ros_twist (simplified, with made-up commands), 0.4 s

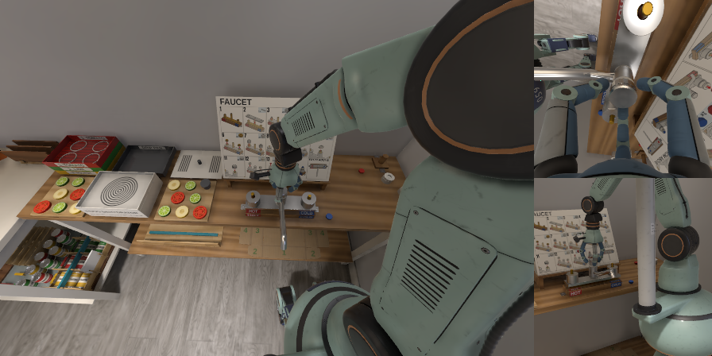R 358 114 138, -1 0 -100, 91 -40 -1, 46, tips 0 -31 146, 27 15 147, -27 16 147. Base. Camera 43 202 689, 56 -7 -82, -12 -99 0

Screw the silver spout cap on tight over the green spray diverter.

twist: {linear: {x: 0.001, y: 0.000, z: 0.000}, angular: {x: 0.02, y: 0.02, z: 2.01}}
gripper: {position: 0.046}
thumb: {thumb_x: 0.000, thumb_y: 0.000, thumb_z: 0.000}
index: {index_x: 0.000, index_y: 0.000, index_z: 0.000}
middle: {middle_x: 0.000, middle_y: 0.000, middle_z: 0.000}
cmd_vel: {linear: {x: 0.000, y: 0.000}, angular: {z: 0.000}}
